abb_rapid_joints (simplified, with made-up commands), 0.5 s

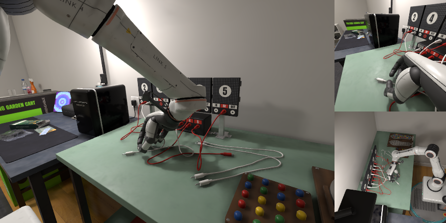R joints 19 19 110 -105 -86 124, 503 36 800, -41 38 -83, 68 74 1, 3, tips 25 49 155, 25 85 156, 9 62 105, -14 57 94, -30 56 85. Torso joints 328. Base. Camera 131 -386 1097, 77 58 -28, 59 -81 -6
MoveAbsJ [18.8,19.5,110.3,-105.5,-85.6,124.5], v10, fine, tool0;
g_MoveTo 3.5;
Set_thumb [24.6,48.5,155.0];
Set_index [25.3,84.8,156.5];
Set_middle [9.1,61.9,105.4];
Set_ring [-14.1,57.1,93.9];
Set_little [-30.5,55.7,84.8];
Set_torso [327.9];
Set_base [0.0,0.0,0.0];

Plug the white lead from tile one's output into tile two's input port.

MoveAbsJ [16.4,16.3,116.7,-106.6,-81.2,119.3], v80, fine, tool0;
g_MoveTo 3.9;
Set_thumb [24.6,48.6,155.0];
Set_index [25.3,85.1,156.5];
Set_middle [9.2,61.8,105.7];
Set_ring [-14.1,57.0,93.8];
Set_little [-30.1,55.7,85.0];
Set_base [-0.2,0.0,0.0];
